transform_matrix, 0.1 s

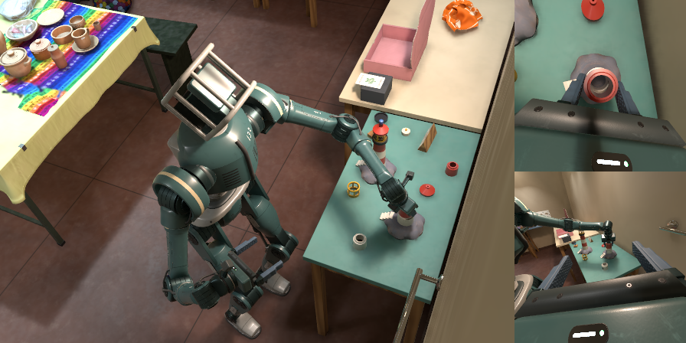R 370 -221 402, 27 96 -8, 96 -27 11, 110. L 573 316 112, 13 40 -91, 96 -29 1, 54. Base. Camera 940 -765 1713, -45 46 -77, 81 58 -13
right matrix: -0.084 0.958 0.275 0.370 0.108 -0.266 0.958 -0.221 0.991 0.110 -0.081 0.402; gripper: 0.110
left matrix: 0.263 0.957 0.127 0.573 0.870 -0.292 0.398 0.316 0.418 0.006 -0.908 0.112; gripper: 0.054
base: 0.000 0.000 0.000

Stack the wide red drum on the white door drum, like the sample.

right matrix: -0.084 0.958 0.275 0.370 0.108 -0.265 0.958 -0.221 0.991 0.110 -0.081 0.402
left matrix: 0.263 0.956 0.128 0.574 0.869 -0.292 0.398 0.320 0.418 0.006 -0.908 0.107; gripper: 0.046
